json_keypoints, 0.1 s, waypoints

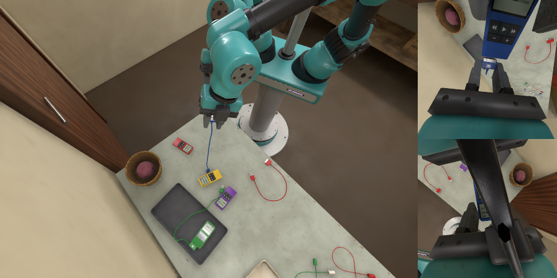R 576 -111 333, 61 11 -79, 49 -84 26, 39. L 667 -65 327, 25 -15 -96, -48 84 -26, 25. Camera 913 72 805, -37 -23 -90, -48 88 -3
{"right": {"points": [503.1, -124.3, 427.2, 561.6, -86.4, 325.2, 590.1, -135.5, 340.2]}, "left": {"points": [636.6, -46.9, 442.1, 656.0, -46.6, 321.6, 677.5, -84.0, 333.3]}}

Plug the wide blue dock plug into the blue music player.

{"right": {"points": [502.8, -123.3, 427.7, 564.3, -90.5, 327.0, 587.8, -131.1, 339.9]}, "left": {"points": [634.9, -48.2, 442.3, 657.2, -51.7, 323.2, 673.8, -80.7, 332.2]}}
